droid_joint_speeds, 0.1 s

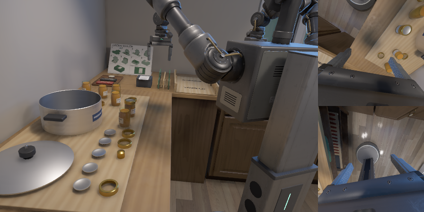R joints 140 28 -97 131 -71 43 -162, 348 -162 337, 1 0 -100, 0 -100 0, 110. L joints 135 25 -132 87 -73 41 143, 558 290 310, 0 0 -100, 0 100 0, 110. Torso joints 746. Base. Camera -582 692 508, 87 -32 -37, -32 -94 7

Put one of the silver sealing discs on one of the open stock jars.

[0.01, 0.00, 0.01, 0.02, 0.01, 0.01, 0.02, 0.00, 0.01, 0.01, 0.01, 0.03, 0.00, -0.01, 0.01, 0.00, 0.000, -0.039, 0.000, -0.05]
